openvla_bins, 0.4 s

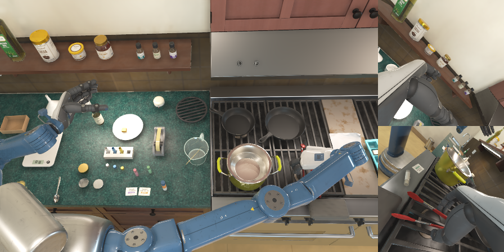R 561 215 1432, 12 41 90, -97 -13 19, 61, tips 21 22 177, 33 103 178, 9 106 178, -14 57 85, -30 57 76. L -369 -124 1216, 89 -31 34, 46 65 -60, 136, tips 21 15 175, 30 -148 177, 6 -149 178, -18 -150 173, -40 -147 146. Camera 1393, -6 -53 -84

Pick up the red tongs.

128 128 128 128 128 128 135 128 122 128 128 133 127 128 133 128 129 128 132 127 128 131 128 128 128 128 128 128 255 128 128 128 128 128 128 128 128 128 128 128 128 128 128 128
